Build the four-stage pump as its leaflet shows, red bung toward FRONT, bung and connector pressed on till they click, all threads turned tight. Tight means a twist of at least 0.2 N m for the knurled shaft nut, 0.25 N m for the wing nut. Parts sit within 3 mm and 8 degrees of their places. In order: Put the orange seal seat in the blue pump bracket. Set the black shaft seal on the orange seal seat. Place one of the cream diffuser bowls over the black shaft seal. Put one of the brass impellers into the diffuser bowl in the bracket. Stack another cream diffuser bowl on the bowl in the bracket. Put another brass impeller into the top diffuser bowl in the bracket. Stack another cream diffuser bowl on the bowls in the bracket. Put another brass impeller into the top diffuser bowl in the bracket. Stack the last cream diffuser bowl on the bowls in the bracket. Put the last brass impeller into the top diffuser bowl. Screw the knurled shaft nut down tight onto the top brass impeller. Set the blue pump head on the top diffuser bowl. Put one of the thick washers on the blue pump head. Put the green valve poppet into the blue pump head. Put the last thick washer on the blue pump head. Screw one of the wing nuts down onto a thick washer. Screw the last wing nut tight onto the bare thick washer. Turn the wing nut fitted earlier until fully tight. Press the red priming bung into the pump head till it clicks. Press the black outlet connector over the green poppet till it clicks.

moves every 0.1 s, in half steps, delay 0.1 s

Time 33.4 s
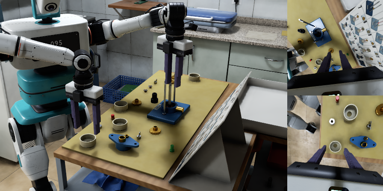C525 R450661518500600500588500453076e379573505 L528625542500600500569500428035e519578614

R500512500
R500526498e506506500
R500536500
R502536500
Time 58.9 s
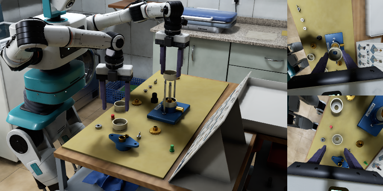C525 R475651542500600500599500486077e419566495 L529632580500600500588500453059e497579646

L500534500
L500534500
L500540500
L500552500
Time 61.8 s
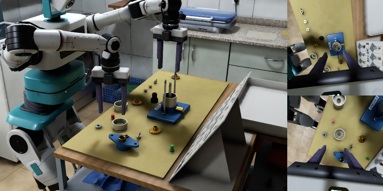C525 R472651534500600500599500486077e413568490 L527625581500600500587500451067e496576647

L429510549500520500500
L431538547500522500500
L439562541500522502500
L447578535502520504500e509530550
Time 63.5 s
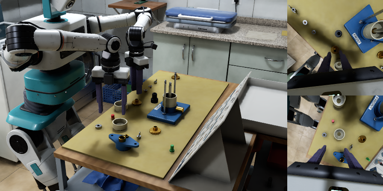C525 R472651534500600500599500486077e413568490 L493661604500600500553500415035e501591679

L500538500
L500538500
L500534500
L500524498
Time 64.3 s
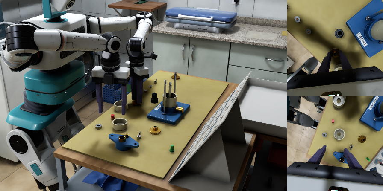C525 R472651534500600500599500486077e413568490 L494673604500600500553500415035e502598678

L500500500500500500465
hold
hold
hold
hold
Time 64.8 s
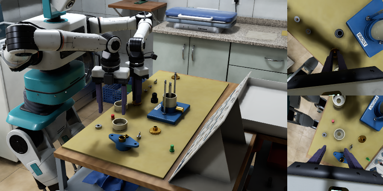C525 R472651534500600500599500486077e413568490 L494673604500600500553500415017e502598678

hold
L500496500
L506478496e498480496
Re500498500 L514454490500498500500e498470494
L524432482500490500500
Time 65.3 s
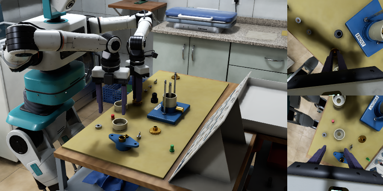C525 R472651534500600500599500486077e413569490 L495670603500600500554500416017e502596678

L536418477500482500500
L547416469500478500500
L551416465500478500500
L553418465500478500500
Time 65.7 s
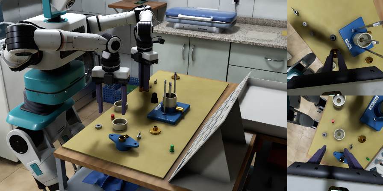C525 R472651534500600500599500486077e413568490 L503652597499600500565500424017e501588674

L555418465500478498500
L557420463500478498500
L557424461500478498500
L561436459500478498500
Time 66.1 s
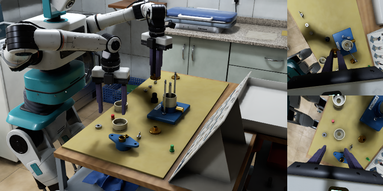C525 R472651534500600499599500486077e413568490 L516633589499600500577501436017e500580663

L563452459500478498500
L555476465500478498500
L540494475500480496500
L522502488500488496500
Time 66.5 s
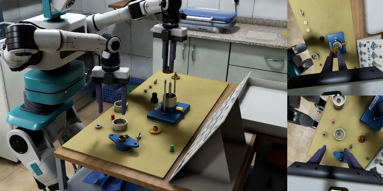C525 R472651534500600499599500486077e413568490 L528625581499600500587501450017e496576647

hold
L502500500
hold
L500504500
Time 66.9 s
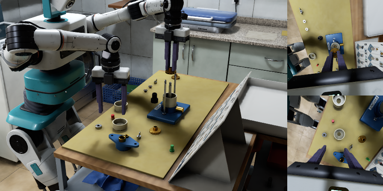C525 R472651534500600500599500486077e413568490 L529625580500600500588500453017e495576644

L500522498
L502540498
L502548500
L502548500
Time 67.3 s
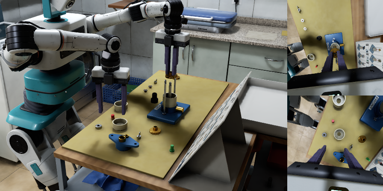C525 R472651534500600500599500486077e413568490 L530631580500600500588500453017e496578645

L500542500
L500538500
L500544502
L500556500
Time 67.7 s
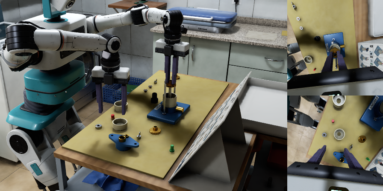C525 R472651534500600500599500486077e413568490 L530640580500600500588500453017e498583647

L502560498
L500552498
L500540498e504514504
L500528498e502506500
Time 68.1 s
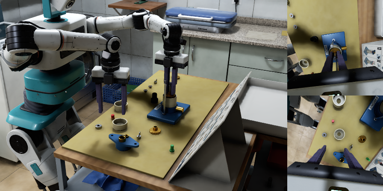C525 R472651534500600500599500486077e413568490 L530653580500600500588500453017e500589648

L500512498
hold
hold
L502500498498500500510
L502500498498500500506
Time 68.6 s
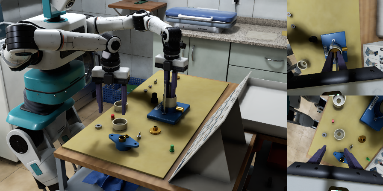C525 R472651534500600500599500486077e413568490 L530655580500600501588500453017e500590649

L500500498500500500500
hold
hold
hold
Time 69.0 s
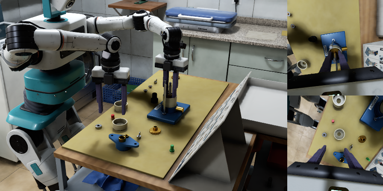C525 R472651534500600500599500486077e413568490 L530655580500600500588500453023e500590649

R502500502 L500496500
R508508518 L500478500
R513520536 L500454500
R519530550 L502428502
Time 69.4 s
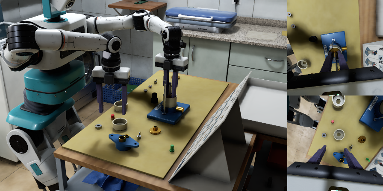C525 R473652536500600500599500486077e415568491 L530653579500600500588500453023e500589649

R523536556502498500500 L500412502
R517534546e541504527 L500408500
R509526528 L502414502500498500500
R506514512 L506434516500496500500
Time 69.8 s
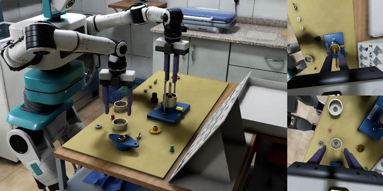C525 R477659547499600500599501486077e426569497 L530635580500600500588500453023e497581647

R502506504 L511458534500492500512
L523480558500488500500
L531494577500486500500
L534510587500486500500
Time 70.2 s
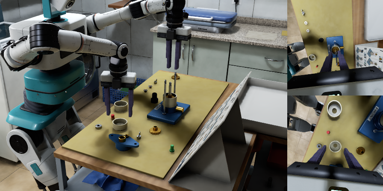C525 R478661549500600500599500486077e427570498 L533625587500600500591500458023e497576651

L534522589502486500500
L532538587502486502500
L532548583500486502500
L530554579500486500500
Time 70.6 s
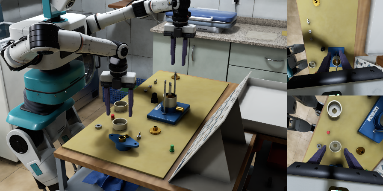C525 R478661549500600500599500486077e427570498 L539628604500600500595500467035e500579668

L530554579500486500500
L530554579502486500500e495522556
L530556579502486500500e491520554
L530554579500486500500
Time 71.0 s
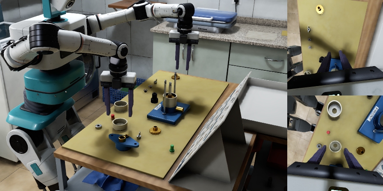C525 R478661549500600500599500486077e427569498 L547642625500600500598500479035e500585682

L530554579500486500500
L529552575500486500500
L527550565500486500500
L519542546500486498500
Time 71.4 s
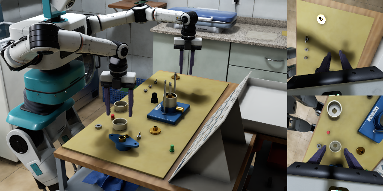C525 R478661549500600500599500486077e427570498 L554654642500600500600500490035e498591692

L509534526500486498500
L504518512502492500500
hold
L500498500500500500500
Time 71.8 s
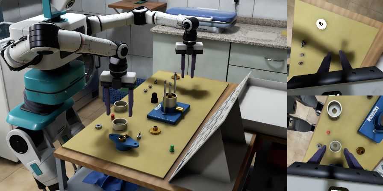C525 R478661549500600500599500486077e427570498 L557661649500600500600500499035e497594695

hold
hold
R500512500
R500526500
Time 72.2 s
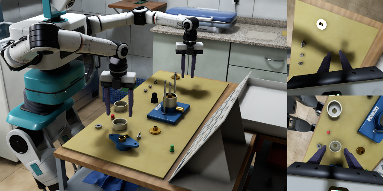C525 R478661549500600500599500486077e427570498 L557661649500600500600500499035e497594695

R500536500
R500538500
R500530500
R500522500
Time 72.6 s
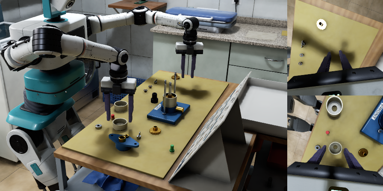C525 R478668549500600500599500486077e429573498 L557661649500600500600500499035e497594695

R500514500
R500508500
hold
hold
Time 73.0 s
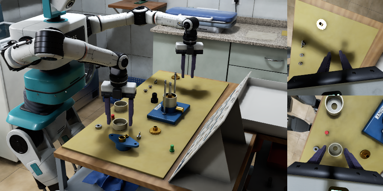C525 R478672549500600500599500486077e430574498 L557661649500600500600500499035e497594695

R500500500500500500460
R500500500500500500460
R500500500500500500460
hold
R500500500500500500460
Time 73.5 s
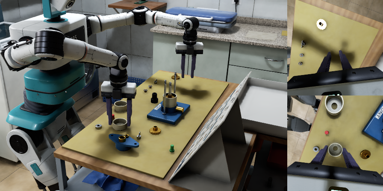C525 R478672549500600500599500486058e430574498 L557661649500600500600500499035e497594695

R502500500500500500490
R502498500500500500490
R506480502500504500490
R516458502500506500500
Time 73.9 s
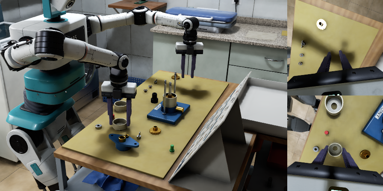C525 R478671549500600500599500486058e430575498 L557661649500600500600500499035e497594695

R532438503498512500500e502470518 L500500500
R548426503500520500500e507468526
R560422505500524500500
R564426505500524500500
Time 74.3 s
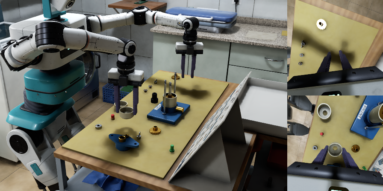C525 R486657549500600500597500474058e431569502 L557661649500600500600500499035e497594695

R568428505500522500500
R568428503498522498500
R568428503498522498500
R568428505500522498500
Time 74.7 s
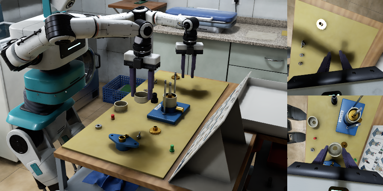C525 R501640550500600500590500457058e437565511 L557661649500600500600500499035e497594695

R568434505500524498500
R564442503498524500500
R550458503498522500500
R536474503500522498500
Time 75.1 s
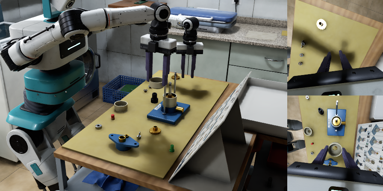C525 R515626552499600500581501442058e445565524 L557661649500600500600500499035e497594695

R520488500
R506498498500504498500
hold
hold
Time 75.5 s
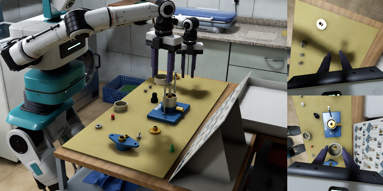C525 R519624552500600500576500435058e448566530 L557661649500600500600500499035e497594695

B500500502
B500500511
B500500528
R502498504 L500502504 B500500544
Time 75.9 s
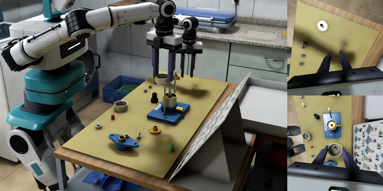C525 R520624554500600501578500437058e449566530 L556661653500600500600500502035e496594696

B500500553
R500500504498500500500 B500500553
B500500545
B500500529
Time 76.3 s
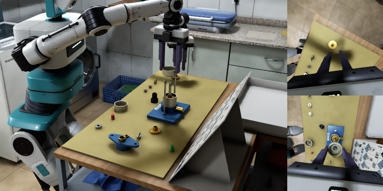C525 R528624576500600500587500450058e461566541 L548661679500600500598500517035e482594711

R500500496 L500498498
R500500494 L502498496
R500500496502500500500
L500500500
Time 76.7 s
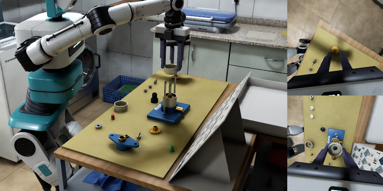C525 R529624580500600500588500453058e464566544 L546661683500600500598500521035e477594715

hold
hold
hold
R500520498
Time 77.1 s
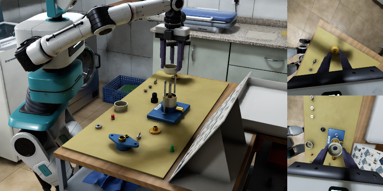C525 R529624580500600500588500453058e464566543 L546661683500600500598500521035e478594715

R498540498
R498548498
R500546498
R500540500
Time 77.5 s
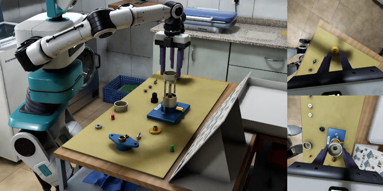C525 R529631580500600500588500453058e465568541 L546661683500600500598500521035e478594715

R500536500
R500538500
R500546500
R500548500
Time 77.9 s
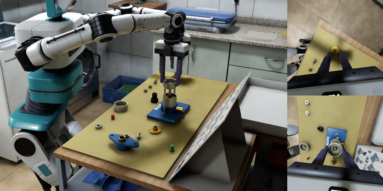C525 R529642580500600500588500453058e466571539 L546661683500600500598500521035e478594715

R500546500
R500536500
R500524500
R500512500
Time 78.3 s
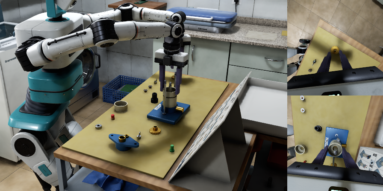C525 R529651580500600500588500453058e467575537 L546661683500600500598500521035e478594715

hold
hold
R500500500500500500510
R500500500500500500509
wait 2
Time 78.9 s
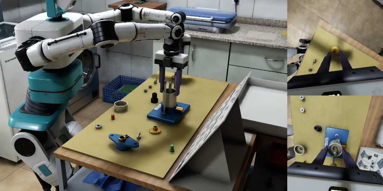C525 R529651580500600501588500453058e468576537 L546661683500600500598500521035e478594715

hold
hold
R500488500
R500464500
R500436500
